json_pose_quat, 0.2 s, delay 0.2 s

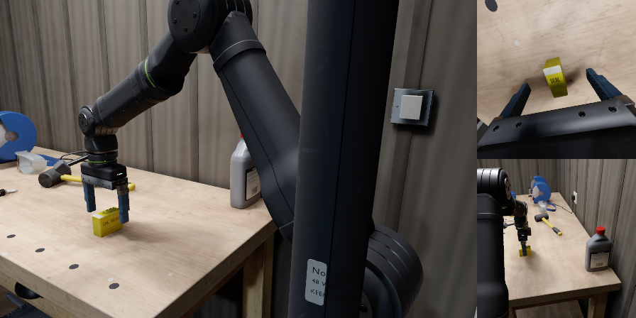R 116 609 52, 0 0 -100, 1 100 0, 110. Camera -386 -56 394, 83 49 -25, 51 -86 2
{"arm": {"position": [0.116, 0.609, 0.052], "rotation": [0.000, 0.004, 1.000, -0.001], "gripper": 0.110}}

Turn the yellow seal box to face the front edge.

{"arm": {"position": [0.116, 0.608, 0.031], "rotation": [0.000, 0.005, 1.000, -0.001]}}
